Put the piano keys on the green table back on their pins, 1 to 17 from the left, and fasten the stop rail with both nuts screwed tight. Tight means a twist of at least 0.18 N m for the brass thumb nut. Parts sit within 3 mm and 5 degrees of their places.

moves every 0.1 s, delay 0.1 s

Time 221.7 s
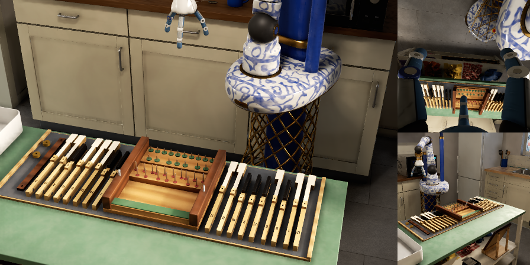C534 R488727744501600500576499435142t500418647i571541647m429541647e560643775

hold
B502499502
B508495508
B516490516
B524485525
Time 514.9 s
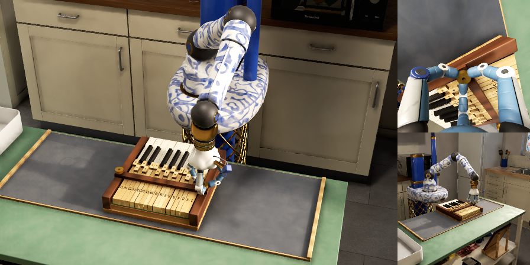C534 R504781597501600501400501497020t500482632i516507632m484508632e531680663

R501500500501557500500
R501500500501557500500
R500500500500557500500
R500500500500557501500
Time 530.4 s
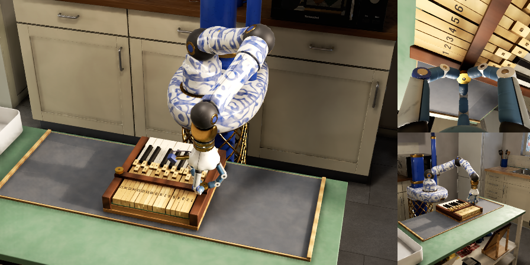C534 R503781596501600501540499591019t500483632i516507632m484509632e544693661

R500499500500500500500
hold
hold
hold
R500500500500500500500
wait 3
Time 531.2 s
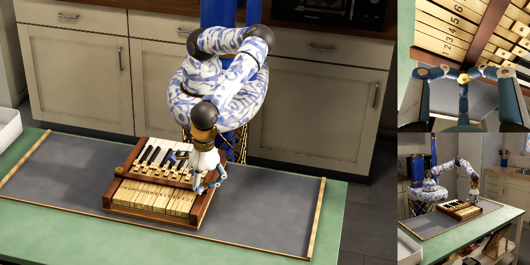C534 R503781596501600501541499591019t500483632i516507632m484509632e544693661

Rt500505497
R501499501500498500500t500502499i495499498m504498498
R501499501500497500500t500499500i499500500m501500500
R501499501500497500500i501500500m499501500
R501499501500494500500t500499500i501501500m499501500
R501500500500476500500t500498499i502501499m498501499
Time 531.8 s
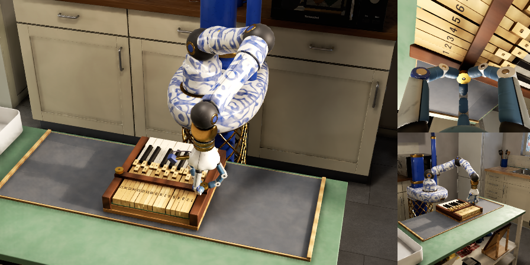C534 R504781597501600501537499593022t500481632i517508633m482509633e544692661

R501500500499456500500t500497499i503502499m497502499
R500499501499445500500t500495500i504503500m497502500e492489501
R499499501500444500500t500496501
R499500500500444500500t500498501i501502501
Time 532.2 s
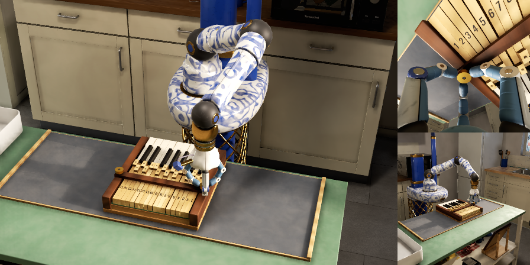C534 R504781597501600501476499597030t500477632i520510632m480511632e541688662

R500499499500444500500
R500499500500444500500i500501500
R500500500500443500500e488490501
R499500500500444499500
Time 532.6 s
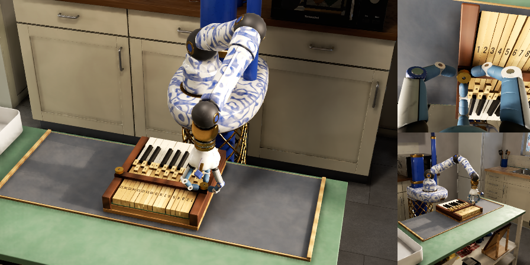C534 R504781597500600501413500549032t500476633i521512633m479512632e535683662

R500500500500444499500
R499499500500444500500
R499499500500443500500e487491501
R500499500500444500500
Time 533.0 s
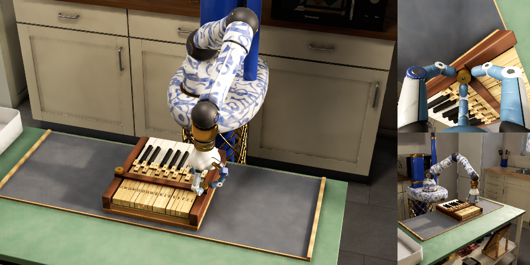C534 R504781597500600501402501481032t500476633i521512632m479512632e531679662

R500500500500444499500
R499500501500444499500
R499499500500444500500
R500499500500444500500e487495500
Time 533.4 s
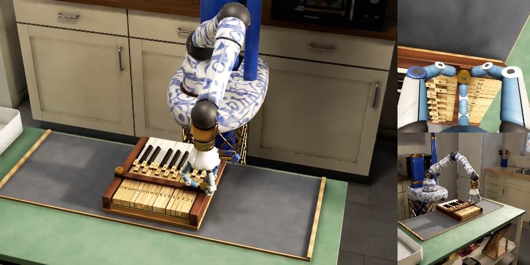C534 R504781597501600501456501410032t500476633i521512632m479512632e522675663

R500500500500444500500
R500500500500443500500
R499500500500444500500
R500500500500444500500
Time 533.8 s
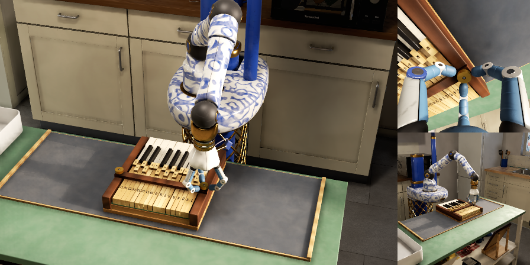C534 R504781597500600501535500406032t500476633i521512632m479512632e516673663

R500500500500444500500
R500500500501444500500e486498500
R499499500501444500500
R500500500500443500500
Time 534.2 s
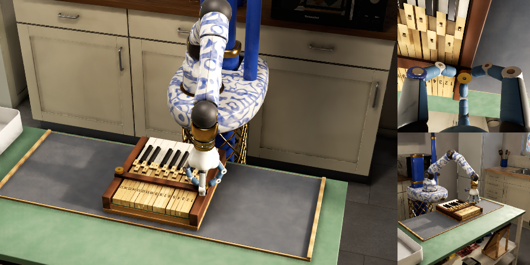C534 R504781597500600501592500461032t500476633i521512632m479512632e510672663

R499499500500443499500
R500500500500444500500
R500500500500448500500t500503500i498499500m502499500
R500500500500465500500t500509500i493496500m507496500e493499501
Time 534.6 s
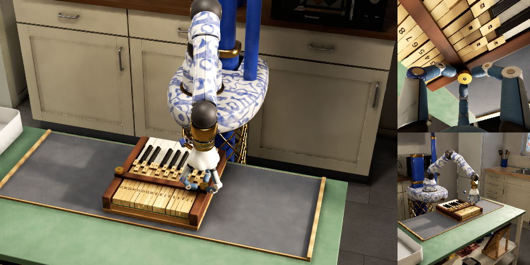C534 R504781597500600501592499540032t500476633i521512632m479512632e502672663

R500499500500485500500t500501500i499499500m501500500
R501500500500496500500t500502498i496498497m504498498
R500500501500502500500t500503497i494497496m506497496
R499500501500521500500t500505497i493496496m507496496
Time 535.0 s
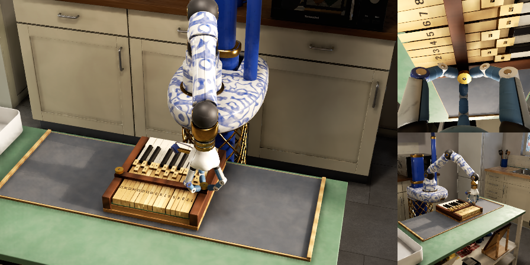C534 R504781597500600501580499560023t500480632i517510631m483510632e502672663

R499499500500541500500t500503499i495497498m506497497
R500499500500552500500t500503499i495498498m506496497
R500499500500554500500t500504498i493497496m507495496
R500499500500554500500i492497495m507495495
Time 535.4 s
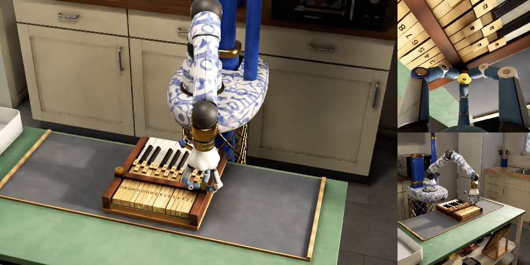C534 R504781597500600501599499516021t500482631i516508631m484510631e506672663

R500499500500554500500t500505497i491497495m508495495e518502500
R500499500500554500500
R500499500500554500500
R499499500500554500500
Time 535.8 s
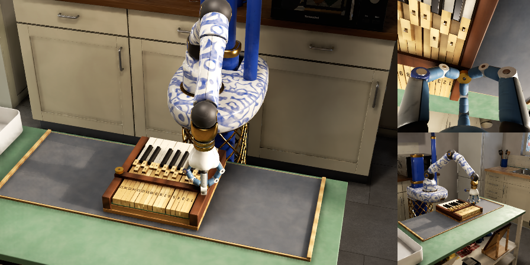C534 R504781597501600501575500434020t500482631i516508631m484509631e514673663

R499499500500553501500m507495495
R500500499500553501500
R500500499500554500500e518506499
R499499500500554500500
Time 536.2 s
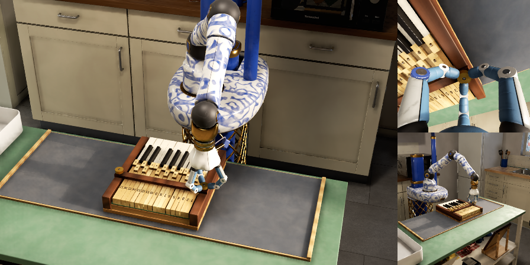C534 R504781597500600501517501402020t500482631i516508631m484509631e518674663

R499499500500554500500
R499500500500554500500
R499500500500554500500
R499499500500554500500e517509500
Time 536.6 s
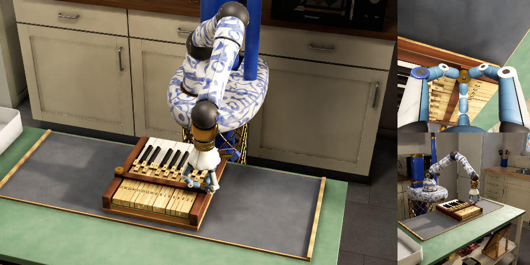C534 R504781597501600501435501424020t500482631i516508631m484509631e526677662

R499499500500550500500
R499499500500532501500
R499499500500513500500
R499499500500502500500
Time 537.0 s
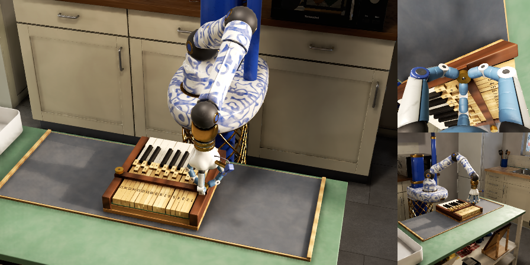C534 R504781597500600501404501472020t500482631i516508631m484509632e531679662

hold
R499499501500501500500t500507496i489497493m510494493
R499499501500509500500t500511493i484494488m515491488
R499499500500517500500t500512492i482493487m516491487
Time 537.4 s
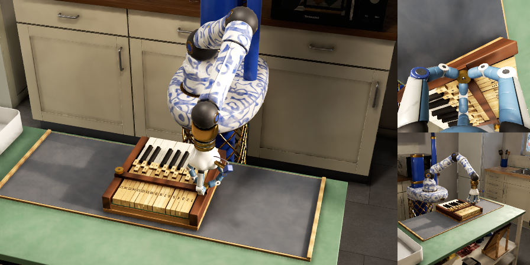C534 R504781597501600501404501473020t500482631i516508631m484509632e531679663

R499499500501521500500m517491487
R499499501500522500500
R499499501500522500500
R500499501500522500500
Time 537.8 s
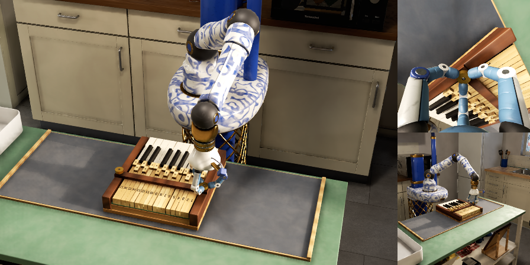C534 R504781597501600501400501501020t500482631i515508631m484508631e533681662

R500499501500523500500
R500499501500523500500t500511494i484494489m515492489
R499499501500522500500t500508496i487496492m512494492
R499499501500522500500t500509495i486495490m514493490
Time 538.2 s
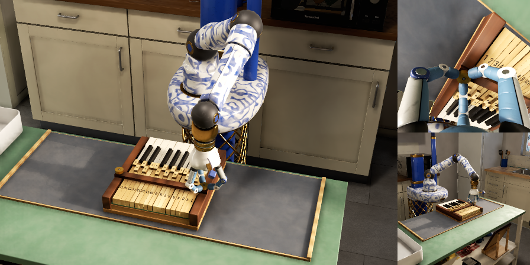C534 R504781597501600501407500537020t500482631i515508631m484509632e535683662

R500499501500523500500t500510493i484494488m515492488e508507499
R500499501500523500500t500512493i482493487m517491487
R500499501500522500500
R500499501500522500500
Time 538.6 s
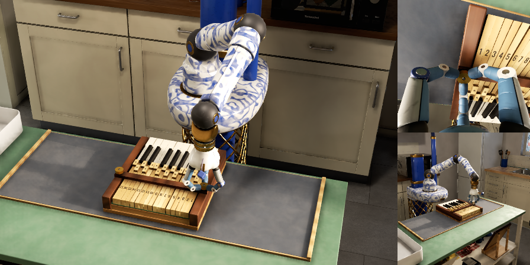C534 R504781596501600501424500565020t500482631i516508631m484509632e538685662

R500499501500523500500i482493486
R500500501500523500500
R500499501501523500500
R500499501501523500500
